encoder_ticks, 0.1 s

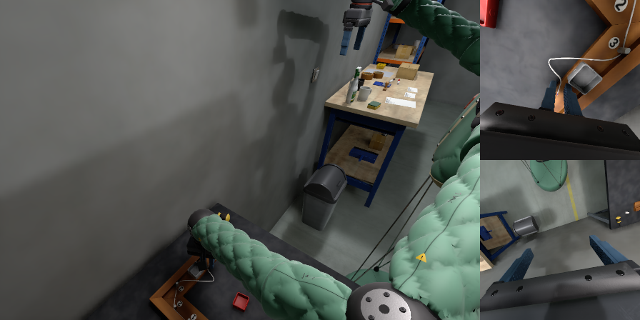R joints 110 28 -80 118 115 -98 94, 542 37 617, 0 0 -100, 0 100 0, 110. L joints 22 78 -47 92 77 -65 -47, 602 714 24, 0 0 -100, 86 52 0, 16. Torso joints 867. Camera 218 977 789, 54 -60 -58, -74 -67 0
3305,2363,1137,3395,3357,936,3119,110,2298,2940,1508,3097,2923,1304,1512,16,867

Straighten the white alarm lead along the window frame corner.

3305,2362,1137,3394,3358,936,3119,110,2298,2938,1507,3094,2923,1305,1510,0,867
